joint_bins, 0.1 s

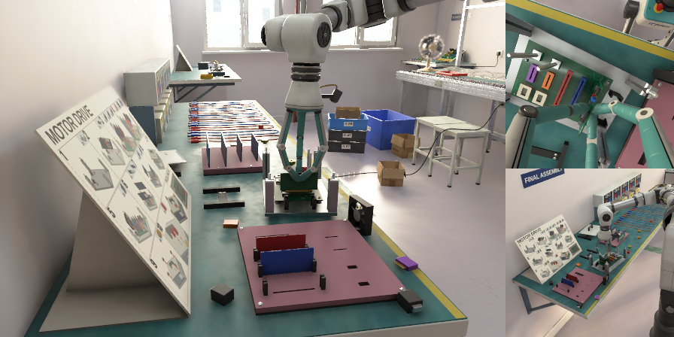R joints 66 72 -80 105 -102 77 144, 450 -335 69, 5 2 -100, 34 94 3, 1, tips 0 -8 197, 5 5 198, -2 5 199. Torso joints 421. Base. Camera 762 423 361, -25 -91 -32, -96 27 -1

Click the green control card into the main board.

128 127 128 127 128 129 129 69 128 128 127 128 128 127 129 128 127 128 128 128 128
